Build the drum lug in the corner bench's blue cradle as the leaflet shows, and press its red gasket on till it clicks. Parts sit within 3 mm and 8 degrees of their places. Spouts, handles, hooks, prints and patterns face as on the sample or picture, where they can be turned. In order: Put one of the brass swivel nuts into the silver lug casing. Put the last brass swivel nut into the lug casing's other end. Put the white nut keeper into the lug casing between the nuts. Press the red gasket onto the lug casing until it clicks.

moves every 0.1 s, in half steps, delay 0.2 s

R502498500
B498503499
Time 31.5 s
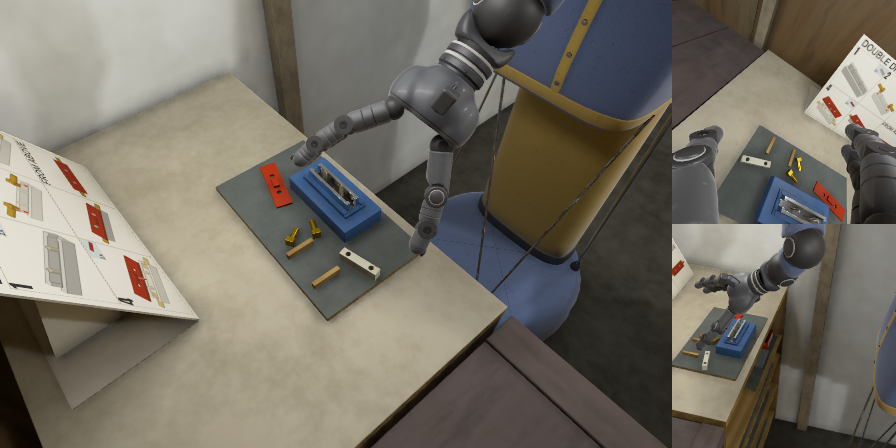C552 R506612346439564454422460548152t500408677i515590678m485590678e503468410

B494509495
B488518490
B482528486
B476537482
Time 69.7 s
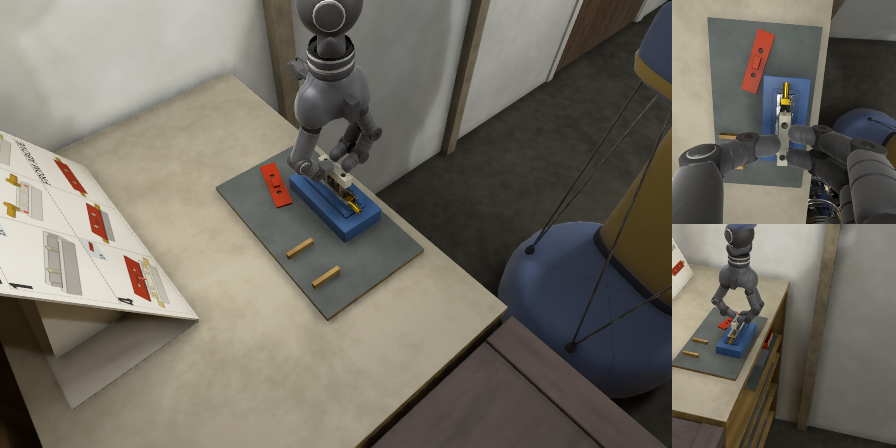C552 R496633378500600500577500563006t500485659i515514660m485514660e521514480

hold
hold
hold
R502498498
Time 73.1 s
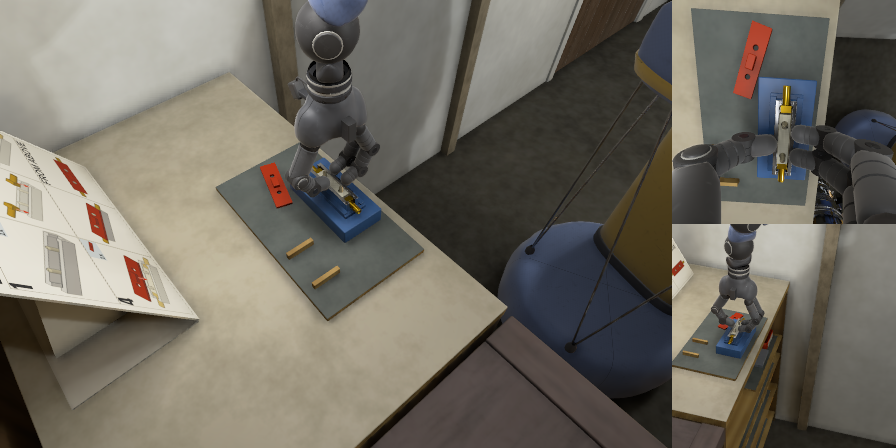C552 R496641378500600500578500563016t500480659i515518660m485518661e520518479

R502480500
R500472500500512500500i500501500m500501500
R494472501500532500500
R489480504500552500500
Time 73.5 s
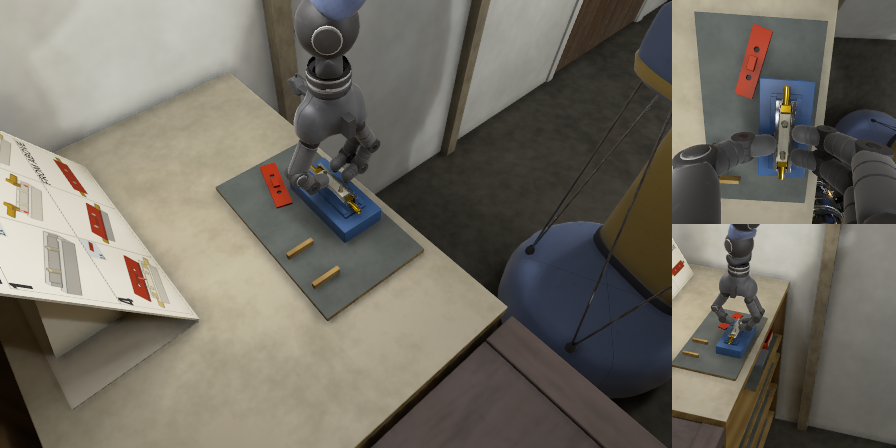C552 R495640379500600500578500563016t500480659i515518660m485519661e520518479

R483490507500566500500e497512507
R481498507500574500500e502492500
R481498507500576500500e502494498
R483498507500576500500e496512503
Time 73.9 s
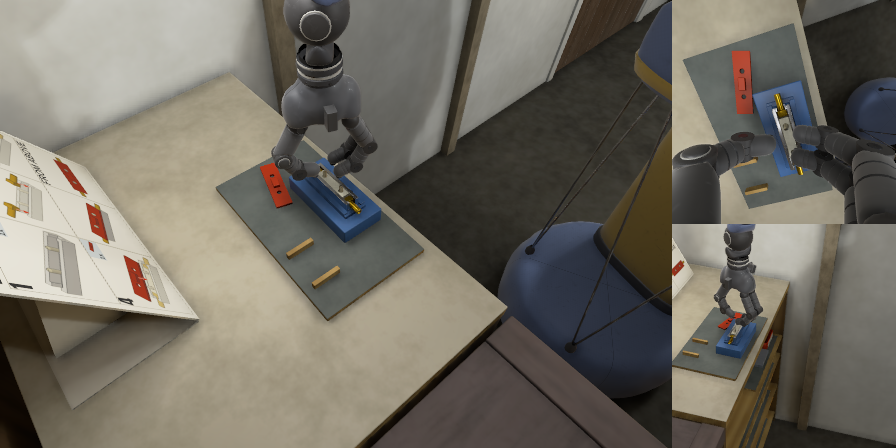C552 R492636380500600500597500526018t500479659i515519660m485520661e520518481

R483502509500578500500e493526505
R481502509500578500500e495518505
R481502509500578500500e500500498
R481500507500578500500e500500498
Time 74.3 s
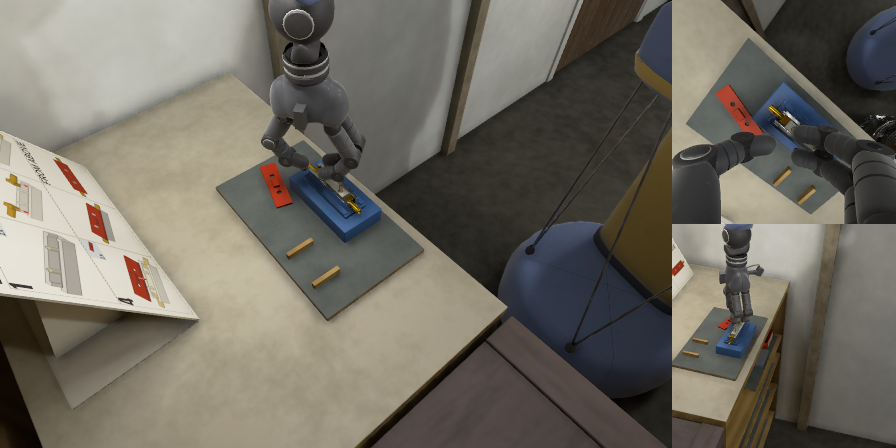C552 R488636381500600500597500477018t500479659i515519660m485520661e520519481

R481500507500576500500e496514503
R481502507500576500500e493526507
R479500508500578500500e498506500
R481500509500578500500e499500496
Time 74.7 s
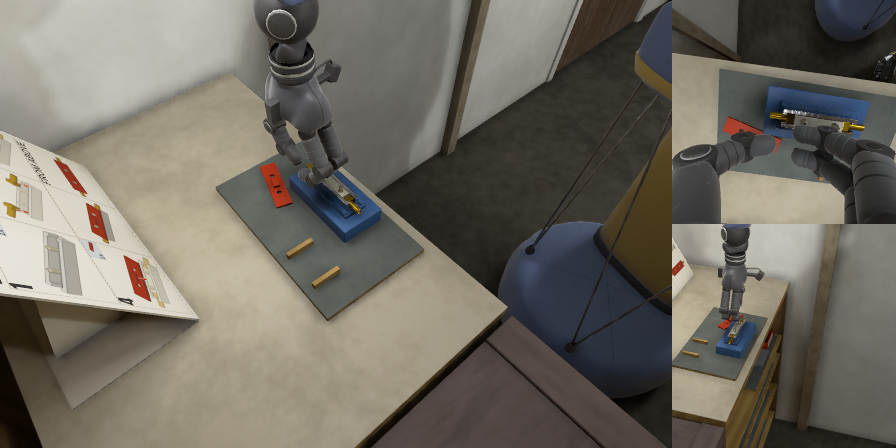C552 R483637383501600500564500423018t500479659i515519660m485520661e519519482

R481500507500578502500e498510500
R481502507500578502500e495524505
R481502509500578500500e496514501
R481502509500578500500e499500496
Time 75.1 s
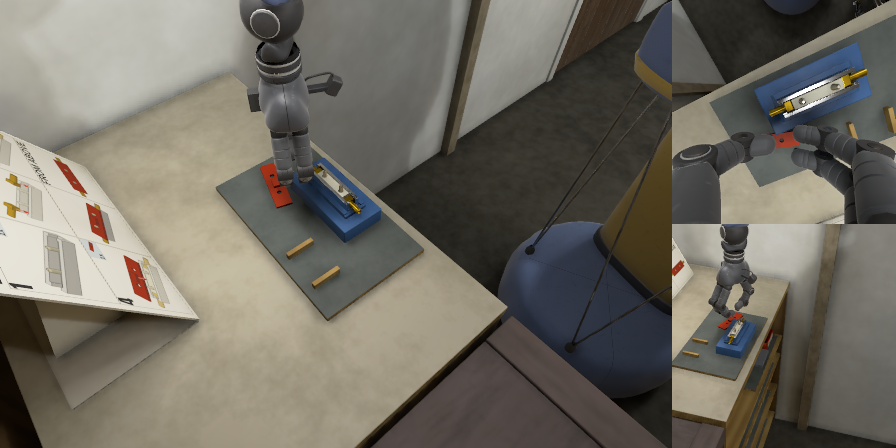C552 R478638385500600500512500401018t500479659i515519660m485520661e519520482

R481500507500578500500e497506496
R481500507500576500500e494522501
R481502509500576500500e494524501
R481504507500572500500e499504494
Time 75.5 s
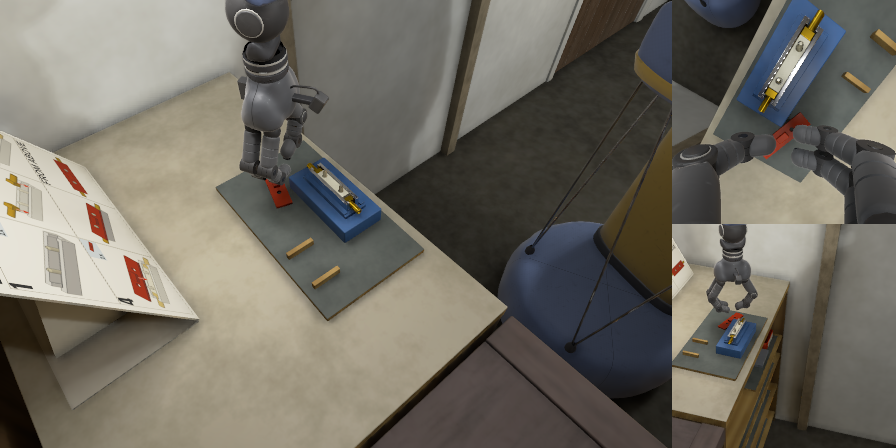C552 R474639387501600500456500410018t500479659i515519660m485520661e519521482

R485508507500566502500e499502492
R489516504500552502500e495518495
R494532503500536500500e491532497
R496536503500520500500
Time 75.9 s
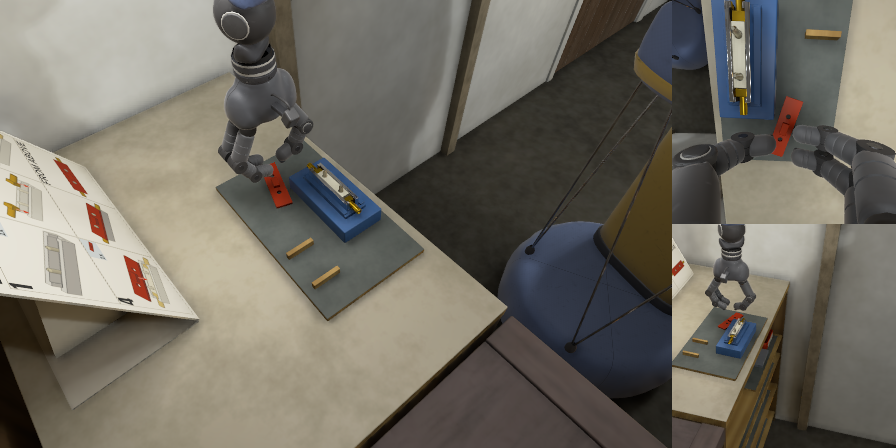C552 R470641389500600500418500443018t500479659i515519660m485520661e518523482

R500532500
R504518499
hold
R504498499
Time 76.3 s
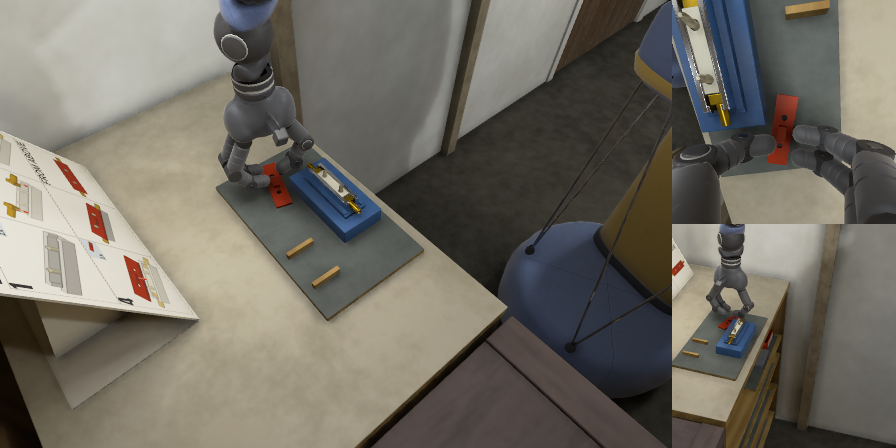C552 R469648389501600500411501454018t500479659i515519660m485520661e517528482

hold
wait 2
R504500499
R504506499500498502500
R504512499
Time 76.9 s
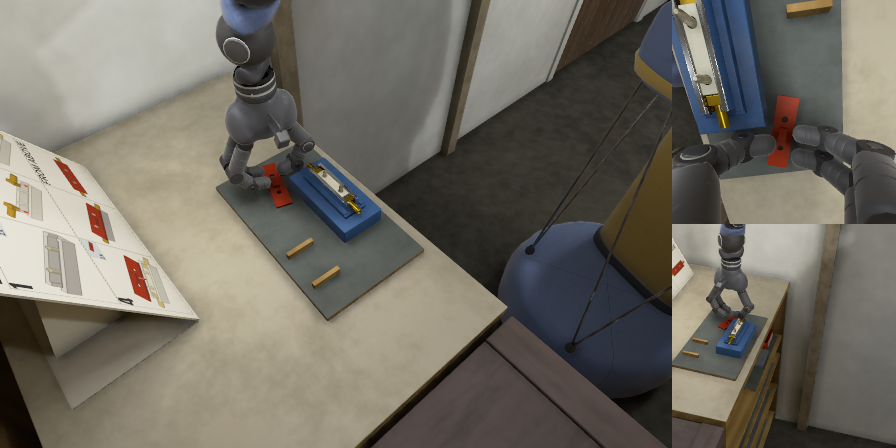C552 R469649389500600500412500453018t500479659i515519660m485520661e517529482

R504516499
R504514499
R504508499
R504502497
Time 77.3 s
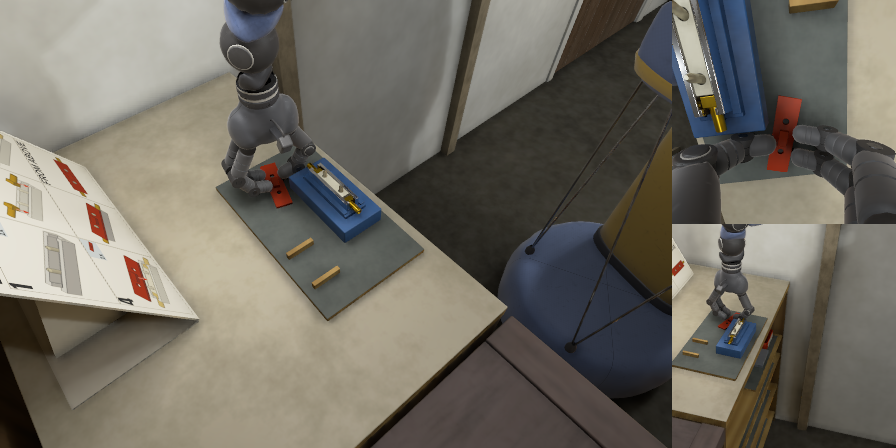C552 R469652389500600500412500452018t500479659i515519660m485520661e517530482

hold
Rt500504500i500496500m500495500
Rt500505500i500495500
R502500500i500495500m500499500
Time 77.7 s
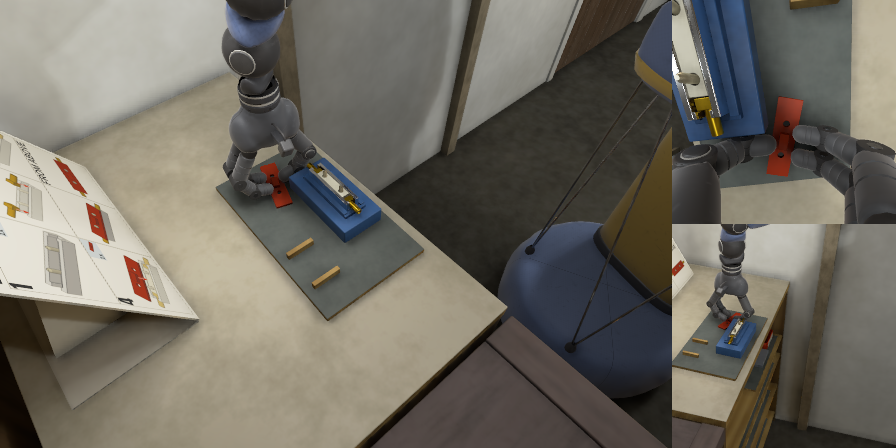C552 R469653389500600500412500452017t500479659i515519660m485520660e516531482

Rt500504500i500495500m500502500
Ri500495500
Rt500499500i500500499m500498500
Rt500500499i500499499m500496499
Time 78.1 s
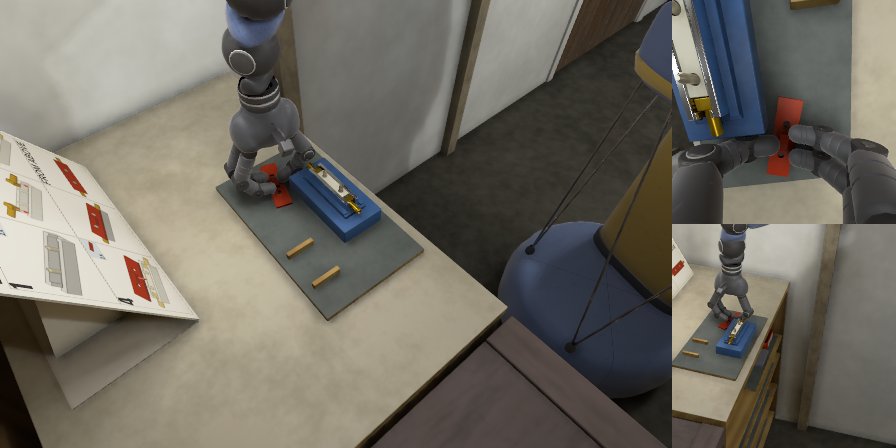C552 R469653389500600500412500452009t500484659i515514660m485517660e516531482

Rt500501498
Rt500502499i500498499
Rm500498499
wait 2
R502498500
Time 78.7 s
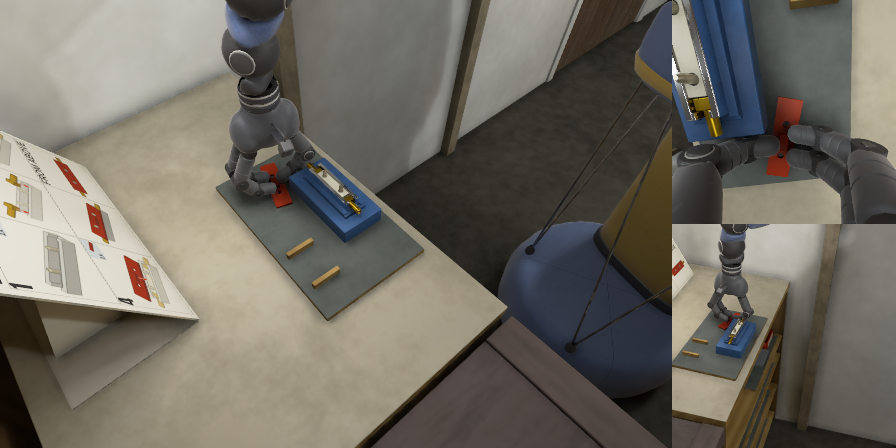C552 R469653389500600500412500453007t500484658i515514659m485513659e516531482

R502496500
R502494502
R502492502i500497499
Rt500501500i500498500m500500501
hold
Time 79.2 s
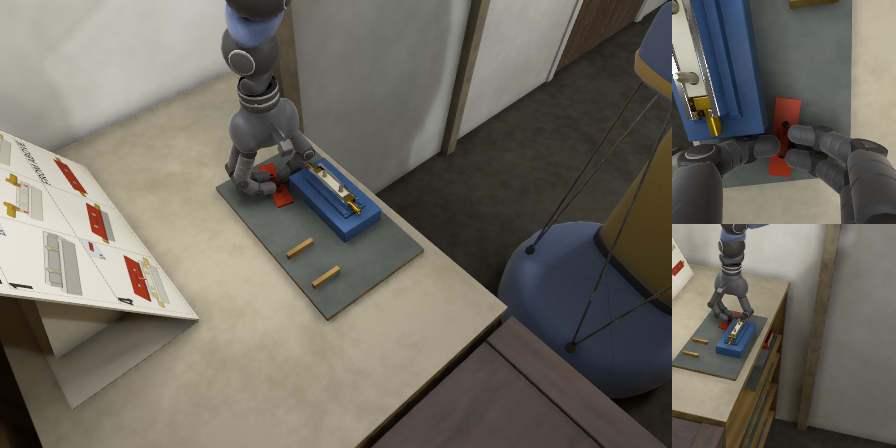C552 R469653389500600500412500453007t500484658i515514659m485513659e516531482

hold
Rm500499500
hold
Rt500502499
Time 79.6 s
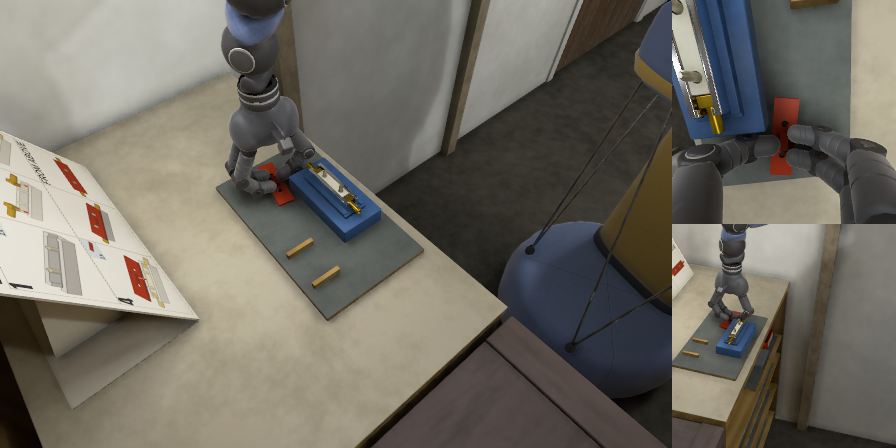C552 R469653389500600500412500452007t500484658i515513660m485513660e516531482

Ri500498499
R502494500
R502490500
R502482500
R504470497t500502499i500497499m500499499
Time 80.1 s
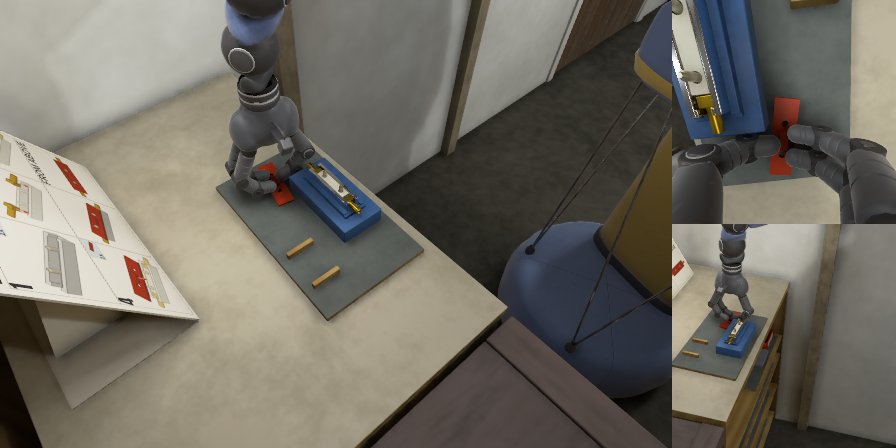C552 R469653389500600500412500452006t500484658i515513660m485513660e516531482

R504450497e506476499
R510436496500498500500e508466499
R530434487500494500500e508468499
R555444476500488500500m500499500e508472497
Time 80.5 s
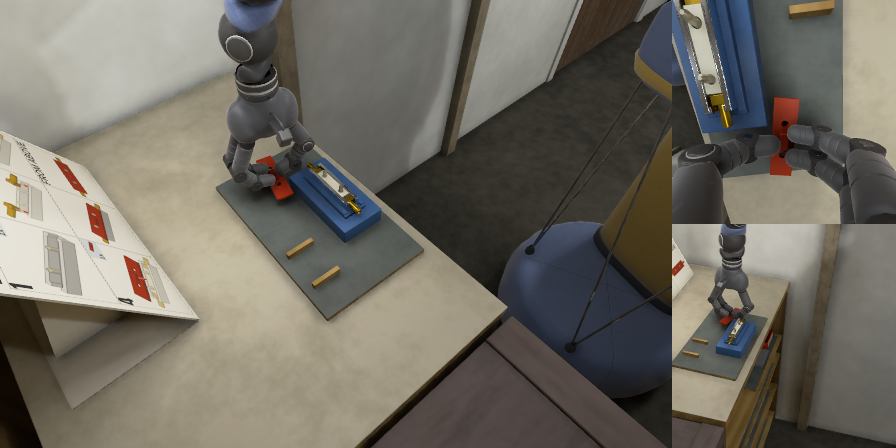C552 R469647389500600500412500452006t500484658i515513660m485513659e517528483

R577464466502484500500e505480493
R589478462502482498500t500503499e502488489
R587490463500484498500t500502499e500496486
R571496467500486498500t500503499e500498488
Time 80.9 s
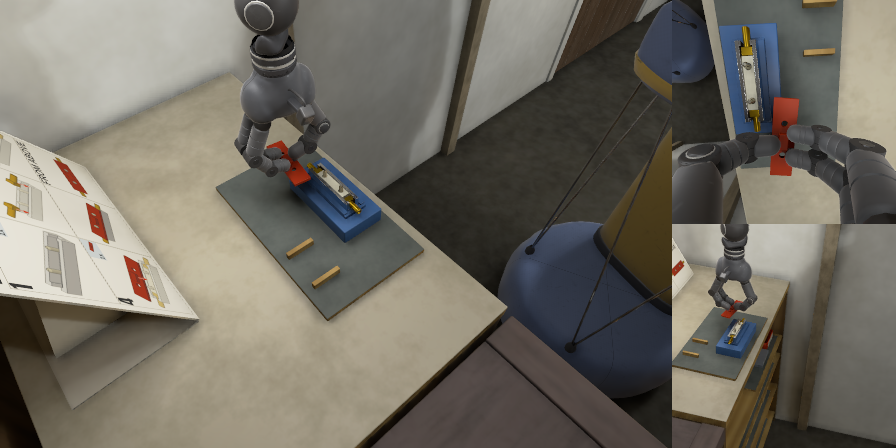C552 R477636386499600500415499447006t500484658i515513660m485513659e519520483

R549498477500490498500t500502499e500498488
R528502487e499504492
R513500496500498500500
hold
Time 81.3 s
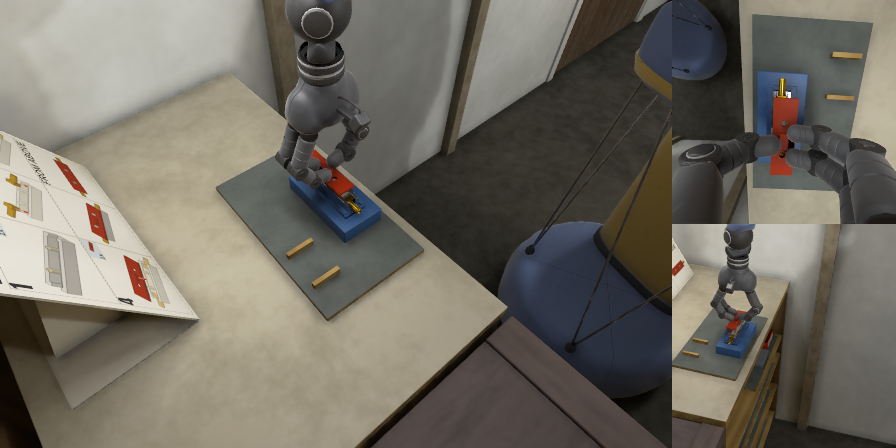C552 R493635379500600500422500438005t500485658i515513660m485513660e520518481

R502496500
R502498500500500498500
hold
hold
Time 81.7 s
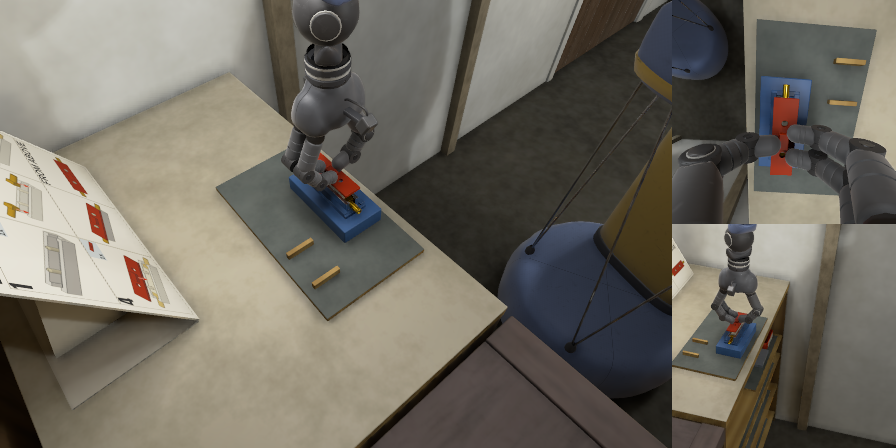C552 R495635378500600500423500437005t500485658i515513660m485513660e520518480

R506498497500500502500
R508500497501500504500
R506504497t500503499i500496498m500498499
R502508500
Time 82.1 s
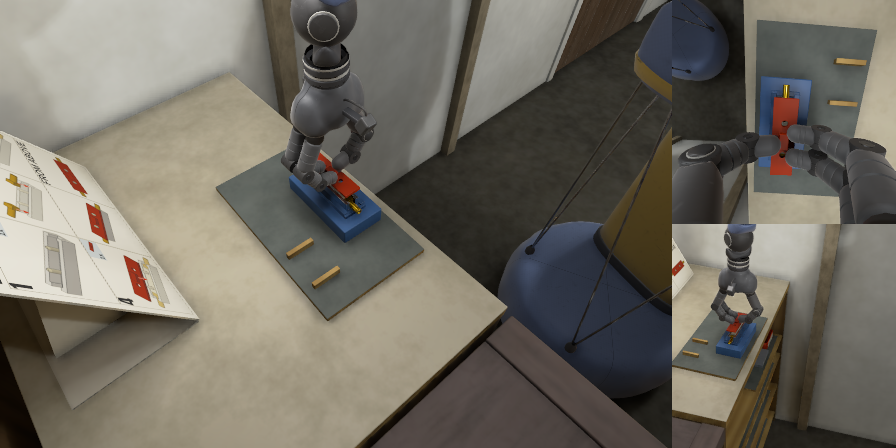C552 R495636378500600500423500437005t500485658i515513660m485513660e520519480

R502510500
R502510500
R504510499
R504510499
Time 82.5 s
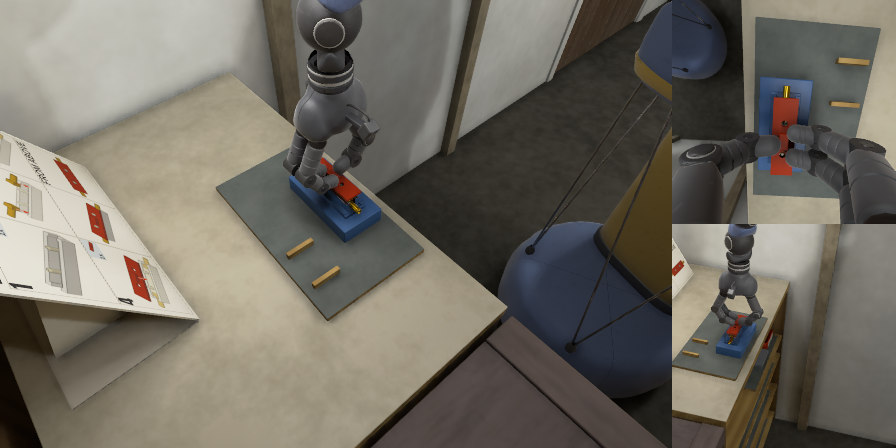C552 R496638378499600500423499437005t500485659i515513660m485513660e519520480

R504510499
R502510500
R502516500
R502522500
